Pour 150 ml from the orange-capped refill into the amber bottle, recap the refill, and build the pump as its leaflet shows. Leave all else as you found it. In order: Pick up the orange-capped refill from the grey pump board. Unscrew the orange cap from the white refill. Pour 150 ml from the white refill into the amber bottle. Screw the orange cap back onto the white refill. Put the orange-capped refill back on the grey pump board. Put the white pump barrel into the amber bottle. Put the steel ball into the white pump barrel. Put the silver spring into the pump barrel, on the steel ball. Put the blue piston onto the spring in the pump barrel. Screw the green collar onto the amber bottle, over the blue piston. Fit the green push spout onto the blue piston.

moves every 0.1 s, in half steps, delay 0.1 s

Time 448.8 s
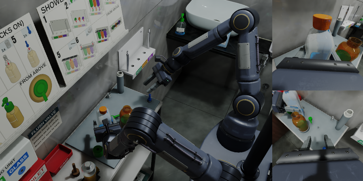C545 R516740497432571482474500596046e608642491 L466751456473531591596500529070e508663378

R477490520500514508500 L511478467
R460484535500522515500 L515468454
R449478545501526518500 L517466451
R455480545501524516500 L514472458
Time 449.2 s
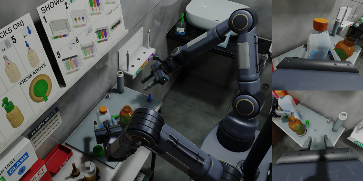C545 R510738502426566489484498599043e608645496 L468747449472531591596500529070e511657372

R468484533500518513500 L512478469
R473484527499516511500 L509482474
R475486527499516511500e495516518 L509482474
R469484530499518511500 L511486474496498499500
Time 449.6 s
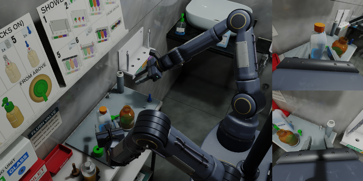C545 R502734510419559500499498600043e608649501 L470742443473531591596500529070e514654367

R459484537500522513500 L510486472491496497500
R452480542501524516500 L513490473486496494500
R449482547501526518500 L512494471478494490500
R453486544501526516500 L515496473471492488500
